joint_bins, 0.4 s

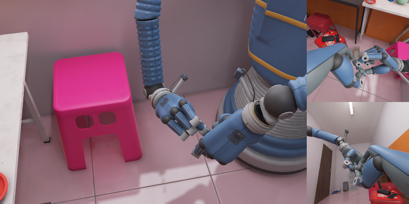R joints 94 29 22 86 -88 83 39, 684 -112 685, 18 95 -25, 58 10 81, 0, tips 30 56 176, 33 90 179, 11 71 107, -19 67 95. L joints 113 8 46 83 -45 -30 49, 678 -109 682, -46 -40 -80, -89 19 41, 19, tips 29 -44 176, 31 -106 178, 11 -71 119, -18 -65 107. Torso joints 18. Camera 1289 95 1573, -53 -37 -76, -56 83 -1

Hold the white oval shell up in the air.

128 128 128 128 128 128 128 0 129 128 128 128 128 128 128 128 128 128 128 128 128 127 127 129 128 129 129 31 128 128 128 128 128 128 128 128 128 128 128 128 128
